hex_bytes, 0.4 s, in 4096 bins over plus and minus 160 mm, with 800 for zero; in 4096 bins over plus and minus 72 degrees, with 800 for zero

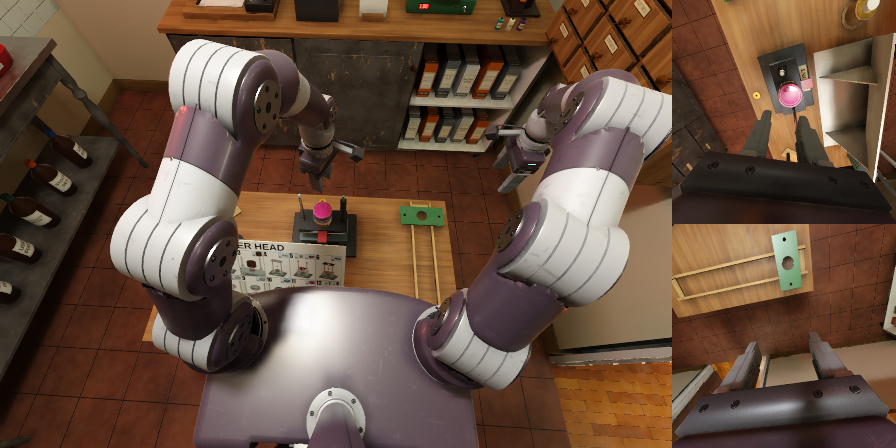R 428 621 454, 0 100 0, 6 0 100, 67. L -37 622 442, 1 100 1, -47 1 -88, 36. Base. Head 3 63. Camera 934, 0 89 45, 100 0 0

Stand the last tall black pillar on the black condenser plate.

8058027FF8008008004A33E08FF9078017FA8319EA800800800800800
